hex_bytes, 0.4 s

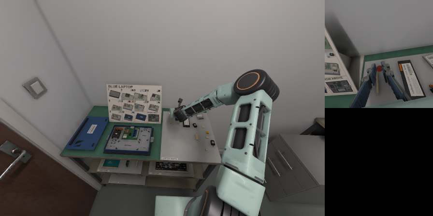R 91 659 667, -5 66 75, 100 -1 8, 19. Base. Head 2 43. Camera 753, 0 68 73, 100 0 0

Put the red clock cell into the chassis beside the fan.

6364265A0A527E460EEA0800800800800800
